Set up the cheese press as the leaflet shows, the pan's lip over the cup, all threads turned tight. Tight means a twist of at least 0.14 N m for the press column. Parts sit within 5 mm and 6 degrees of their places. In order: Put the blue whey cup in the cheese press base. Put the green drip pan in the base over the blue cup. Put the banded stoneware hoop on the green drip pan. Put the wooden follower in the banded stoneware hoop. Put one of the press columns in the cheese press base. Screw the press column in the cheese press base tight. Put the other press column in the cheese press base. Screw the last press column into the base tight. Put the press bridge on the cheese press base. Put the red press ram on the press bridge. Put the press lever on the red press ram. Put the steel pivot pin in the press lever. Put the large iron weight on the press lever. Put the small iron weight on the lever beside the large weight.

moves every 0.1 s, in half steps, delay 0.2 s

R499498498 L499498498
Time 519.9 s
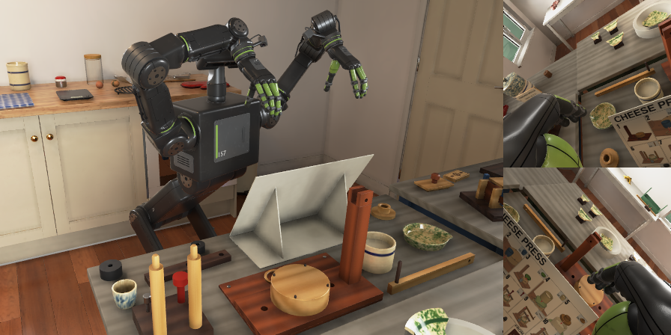C522 R508575554500600500571500429096t515488623i521606624m504606625r487607622l472604602e435542520 L573568589500600499429500571096t515512623i521394624m504394625r487393622l472396602e562547678

hold
Ri501500500r500489501l500498501
R498500501i502500500m501500500r500458494l502476507
Ri502500500m502500500r502437467l506446496
Rm502500500r503450448l507439468
Rl505462455
Rl501489465
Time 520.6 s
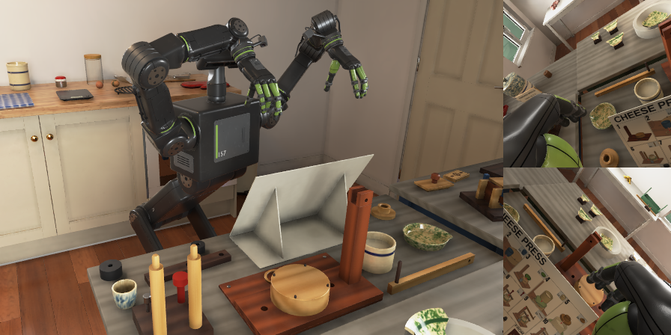C522 R508575554500600500570500429096t515488623i523605624m505606625r488562613l474576609e435542520 L573568589500600499429500571096t515512623i521394624m504394625r487393622l472396602e562547678

Rl500501487
Rt500501500i500499500m500499500r500501495l500502494
R495504491t500512501i500492501m500488500
R487510479500502500500
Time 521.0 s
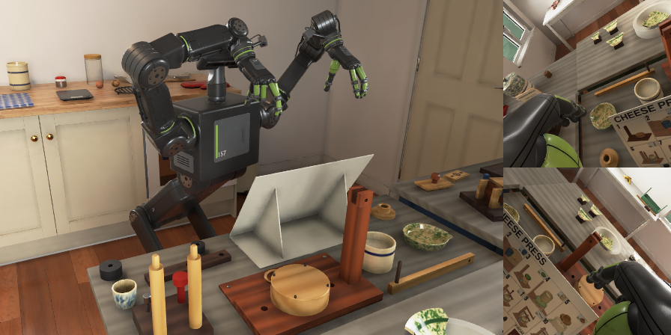C522 R508575554500600500570500429096t515488623i523605624m506606625r490539570l478538563e435542520 L573568589500600499429500571096t515512623i521394624m504394625r487393622l472396602e562547678

R473522460500506500500t500507501i501493501m500495500
R459534441500510500500t500503500i501495500m500497500
R447544424500512500500t500508501i500496501m500496500r500500499l500500499e436550461
R442552413500512500500t500501500i500498500m500497500e425564460
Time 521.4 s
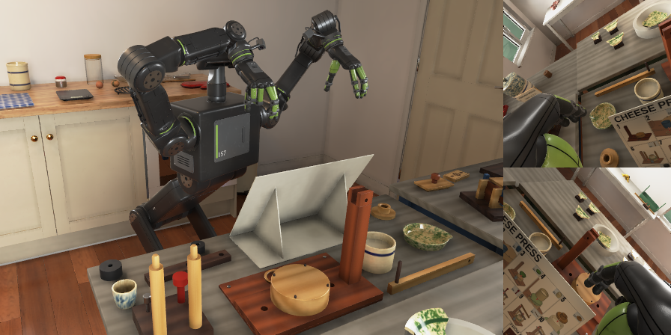C522 R505577549500600499569500428083t515499624i523597625m506596625r490540566l479539560e431545517 L574568589500600499429500571096t515512623i521394624m504394625r487393622l472396602e562547678

R438554408500514500500t500508500i500496500m500496500r500500499e424574463
R438554408500514500500t500497500i500500499m500501500r500500501l501500500e424580469
R439556410501514502500m500501500r500500501e424586477
R439556410499514502500i500502500e427590487
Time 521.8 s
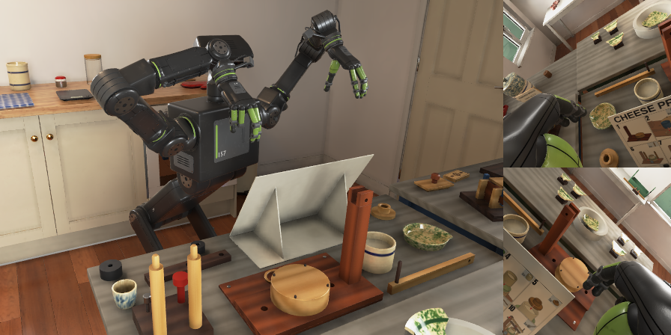C522 R493589531501600500562500421074t515503625i524592626m506592625r490540565l478540559e416559508 L573568589500600499429500571096t515512623i521394624m504394625r487393622l472396602e562547678

R439554410498514501500e428592497
R439554410498514501500e431590507
R437556411498514501500
R436558415499514502500 L501500502
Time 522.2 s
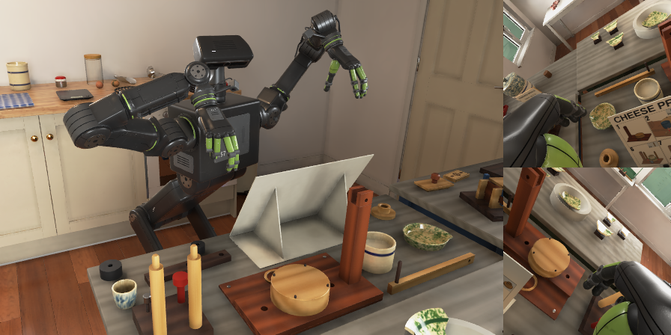C522 R480601511501600500553500415078t515500625i524594625m506593625r490540566l479540559e399579505 L573568589500600499429500571096t515512623i521394624m504394625r487393622l472396602e562547678

R433562424501514502500
R430566434500514500500
R424570444498514501500
R419574456498514501500
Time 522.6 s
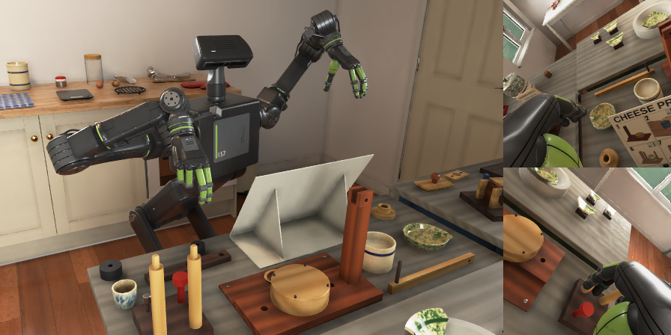C522 R466614492500600501544501410078t515500625i524593626m506593625r490540566l479540559e386598510 L573568589500600499429500571096t515512623i521394624m504394625r487393622l472396602e562547678

R417578461498514501500e457582570
R417580463499514502500
R420580464501512502500
R418580464500512500500e473552577
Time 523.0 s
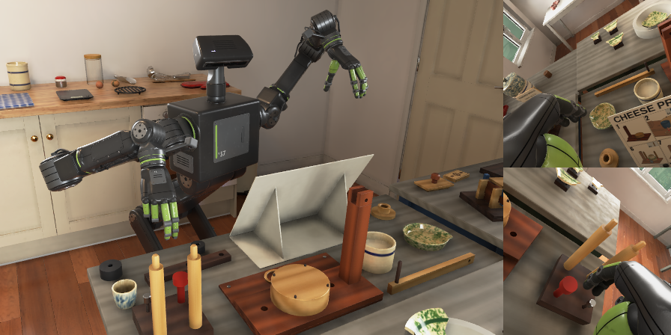C522 R448631481501600500535500406078t515500625i524593626m506593625r490540566l479540559e374616524 L573568589500600499429500571096t515512623i521394624m504394625r487393622l472396602e562547678

R427574468498512501500e481542567
R441566472498510501500e488528550
R459552481501508502500e492518534
R478534490e496512520
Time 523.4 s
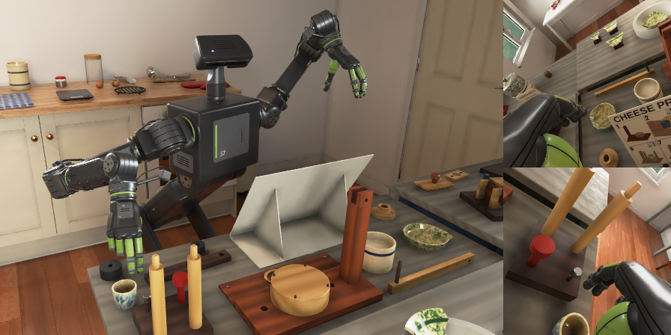C522 R431649473501600500526500403078t515500625i524593626m506593625r490540566l479540559e368627540 L573568589500600499429500571096t515512623i521394624m504394625r487393622l472396602e562547678

R493516496498502501500
R500504500
hold
hold
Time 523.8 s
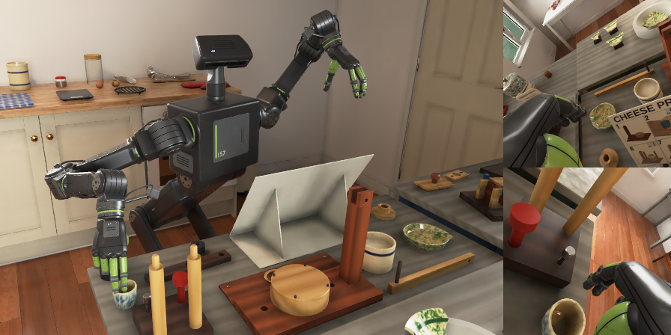C522 R424657470501600500522500402078t515500625i524593626m506593625r490540566l479540559e367630545 L573568589500600499429500571096t515512623i521394624m504394625r487393622l472396602e562547678

hold
hold
R504498499
R506496498
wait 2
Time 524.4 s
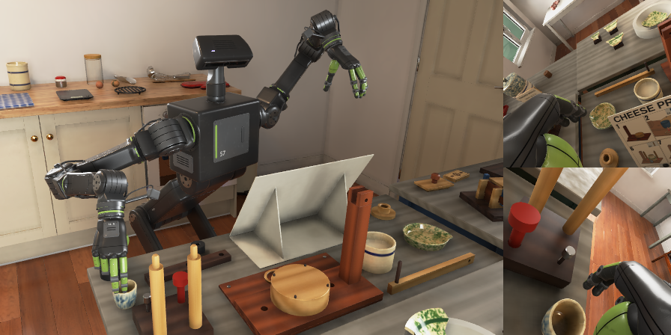C522 R425657470501600500522500402078t515500625i524593626m506593625r490540566l479540559e367630545 L573568589500600499429500571096t515512623i521394624m504394625r487393622l472396602e562547678

hold
R502504501
R505512503
R507522504
R507530504
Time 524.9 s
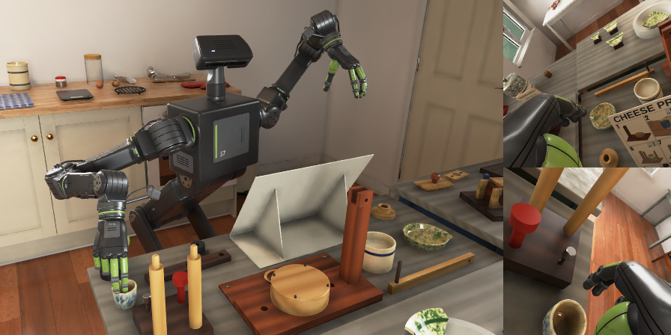C522 R425658470501600500522500402078t515500625i524593626m506593625r490540566l479540559e367630545 L573568589500600499429500571096t515512623i521394624m504394625r487393622l472396602e562547678

R505534503e500512513
R502532501500498500500e502514512
R502524501
R502514501
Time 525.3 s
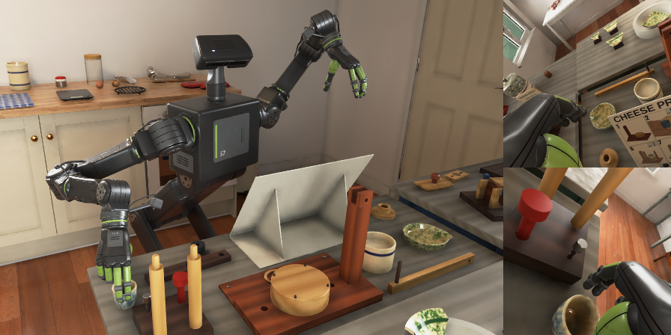C522 R426665471501600500522500402078t515500625i524593626m506593625r490540566l479540559e367631547 L573568589500600499429500571096t515512623i521394624m504394625r487393622l472396602e562547678

R502506499
hold
hold
hold
